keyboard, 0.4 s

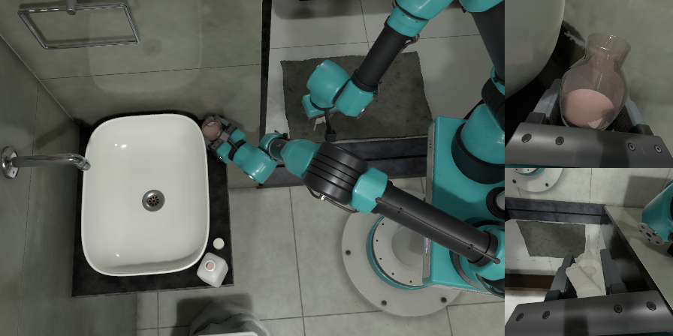R 172 1187 564, 0 100 0, -95 0 -32, 33. L -132 1303 574, -75 13 65, 66 0 75, 66. Camera 2077, -1 94 33, 100 1 0

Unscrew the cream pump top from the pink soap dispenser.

R> d4 f26 w2 e16 x4 L> f1 w1 x5
